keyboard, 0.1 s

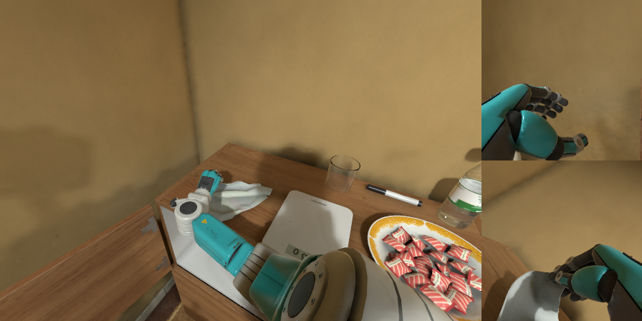R -77 367 466, 20 59 78, 15 -81 57, 0, tips 8 36 81, 13 33 82, 3 37 86, -8 29 80, -17 30 72. L -359 431 -125, -44 47 77, 87 44 23, 35, tips 10 -9 82, 14 -53 83, 2 -54 83, -8 -54 80, -18 -55 72. Head -60 33. Camera 1223, 0 55 84, 100 0 0

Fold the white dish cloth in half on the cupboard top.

R> f1 s12 e1 L> x1
